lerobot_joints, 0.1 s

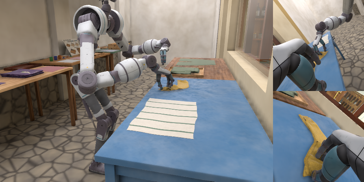R joints 34 41 -31 123 39 -61 6, 587 -113 845, 12 9 -99, 76 63 15, 38, tips 21 26 153, 30 84 155, 6 85 154. L joints 19 54 3 115 111 -74 -63, 508 291 964, 7 -41 -91, -14 90 -42, 52, tips 21 -22 153, 30 -94 155, 6 -95 154. Torso joints 497. Base. Camera 801 -1694 1272, -26 93 -28, 97 26 -2
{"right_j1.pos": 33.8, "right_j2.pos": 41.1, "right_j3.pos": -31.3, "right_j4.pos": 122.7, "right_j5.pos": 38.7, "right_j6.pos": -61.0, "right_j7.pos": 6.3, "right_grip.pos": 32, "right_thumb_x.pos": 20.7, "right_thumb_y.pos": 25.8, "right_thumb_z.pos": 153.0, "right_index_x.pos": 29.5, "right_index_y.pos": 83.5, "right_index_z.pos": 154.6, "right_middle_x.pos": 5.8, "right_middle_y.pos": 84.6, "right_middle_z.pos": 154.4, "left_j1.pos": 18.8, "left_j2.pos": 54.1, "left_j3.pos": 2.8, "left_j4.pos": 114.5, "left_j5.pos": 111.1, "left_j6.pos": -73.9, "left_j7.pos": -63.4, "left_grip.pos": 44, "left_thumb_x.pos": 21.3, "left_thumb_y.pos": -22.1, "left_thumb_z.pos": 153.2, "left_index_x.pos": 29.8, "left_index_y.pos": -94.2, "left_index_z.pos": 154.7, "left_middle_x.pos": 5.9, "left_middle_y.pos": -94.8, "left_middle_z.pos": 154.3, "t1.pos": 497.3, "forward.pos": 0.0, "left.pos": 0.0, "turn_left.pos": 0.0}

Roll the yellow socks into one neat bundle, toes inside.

{"right_j1.pos": 33.7, "right_j2.pos": 40.5, "right_j3.pos": -31.5, "right_j4.pos": 121.9, "right_j5.pos": 38.2, "right_j6.pos": -59.9, "right_j7.pos": 5.9, "right_grip.pos": 24, "right_thumb_x.pos": 21.7, "right_thumb_y.pos": 30.8, "right_thumb_z.pos": 153.0, "right_index_x.pos": 29.5, "right_index_y.pos": 78.5, "right_index_z.pos": 154.6, "right_middle_x.pos": 5.8, "right_middle_y.pos": 79.5, "right_middle_z.pos": 154.4, "left_j1.pos": 19.1, "left_j2.pos": 54.1, "left_j3.pos": 2.7, "left_j4.pos": 114.4, "left_j5.pos": 111.2, "left_j6.pos": -74.0, "left_j7.pos": -63.3, "left_grip.pos": 44, "left_thumb_x.pos": 21.2, "left_thumb_y.pos": -22.1, "left_thumb_z.pos": 153.0, "left_index_x.pos": 29.9, "left_index_y.pos": -94.6, "left_index_z.pos": 155.0, "left_middle_x.pos": 5.8, "left_middle_y.pos": -95.4, "left_middle_z.pos": 154.9, "t1.pos": 496.8, "forward.pos": 0.2, "left.pos": 0.0, "turn_left.pos": 0.0}
